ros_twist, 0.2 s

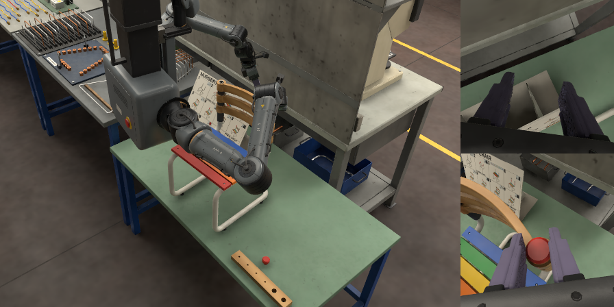R 416 -245 526, 42 58 -70, 81 -58 0, 30. L 640 154 324, 33 -16 -93, -41 -91 1, 55. Base. Camera -541 -1407 1593, 42 63 -66, 85 -53 3

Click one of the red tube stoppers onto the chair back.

right_twist: {linear: {x: 0.002, y: 0.000, z: 0.028}, angular: {x: 0.00, y: 0.00, z: 0.00}}
right_gripper: {position: 0.000}
left_twist: {linear: {x: 0.000, y: 0.000, z: 0.000}, angular: {x: 0.00, y: 0.00, z: 0.00}}
left_gripper: {position: 0.055}
cmd_vel: {linear: {x: 0.000, y: 0.000}, angular: {z: 0.00}}
